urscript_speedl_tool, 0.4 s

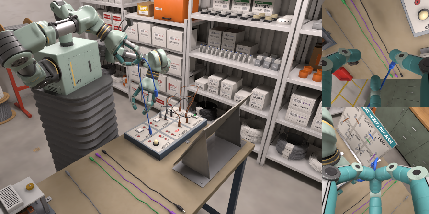R -84 316 898, 76 64 -7, -17 10 -98, 0, tips 0 -9 133, 6 4 134, -6 4 134. L -90 566 951, -30 90 -32, 61 44 66, 50, tips 0 33 147, 29 -17 147, -29 -17 147. Base. Camera 841, -1 50 86, 100 1 0

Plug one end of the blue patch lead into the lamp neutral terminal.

speedl(in_tool([-0.023, -0.022, -0.024, 0.02, -0.01, -0.08]), a=5) # right
rq_move(255) # right
set_thumb([0.000, 0.000, 0.000]) # right
set_index([0.000, 0.000, 0.000]) # right
set_middle([0.000, 0.000, 0.000]) # right
speedl(in_tool([0.000, 0.000, 0.000, 0.00, 0.00, 0.00]), a=5) # left
rq_move(165) # left
set_thumb([0.000, 0.000, 0.000]) # left
set_index([0.000, 0.000, 0.000]) # left
set_middle([0.000, 0.000, 0.000]) # left
set_base([0.000, 0.000, 0.000])
